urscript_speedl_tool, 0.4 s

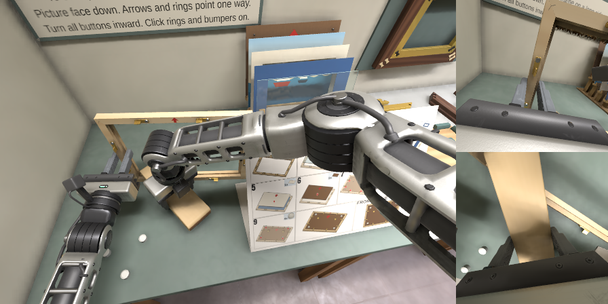R -134 495 268, -7 99 10, 70 -2 71, 71. L -270 410 336, -2 -1 100, 100 0 2, 21. Base. Head 5 50. Camera 533, 0 76 64, 100 0 0

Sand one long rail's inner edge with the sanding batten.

speedl(in_tool([0.045, 0.001, 0.007, -0.01, -0.01, 0.00]), a=5) # right
rq_move(113) # right
speedl(in_tool([0.000, 0.000, 0.000, 0.00, 0.00, 0.00]), a=5) # left
rq_move(255) # left
set_base([0.000, 0.000, 0.000])
set_head([0.00, 0.00])
